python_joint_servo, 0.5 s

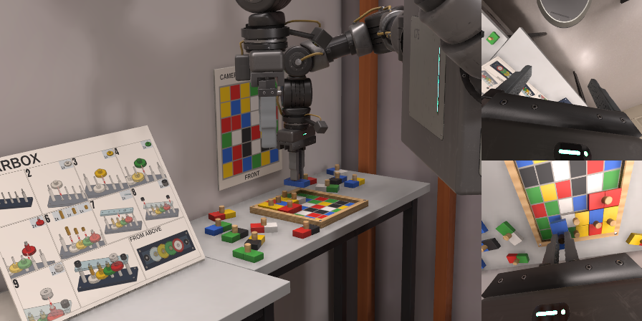R joints 88 95 -105 98 -73 -2 129, 287 -655 74, 0 0 -100, 60 80 1, 12. L joints 130 11 -102 123 -64 31 -155, 382 63 330, 0 0 -100, 0 100 0, 110. Torso joints 771. Base. Camera 414 1119 539, 1 -97 -23, -100 0 -3
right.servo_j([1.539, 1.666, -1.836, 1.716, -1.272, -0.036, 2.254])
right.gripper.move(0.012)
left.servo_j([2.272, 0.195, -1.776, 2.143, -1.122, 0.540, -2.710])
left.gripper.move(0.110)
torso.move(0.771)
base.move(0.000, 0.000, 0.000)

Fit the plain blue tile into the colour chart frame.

right.servo_j([1.492, 1.669, -1.885, 1.682, -1.178, -0.035, 2.271])
right.gripper.move(0.000)
left.servo_j([2.273, 0.195, -1.775, 2.146, -1.122, 0.540, -2.708])
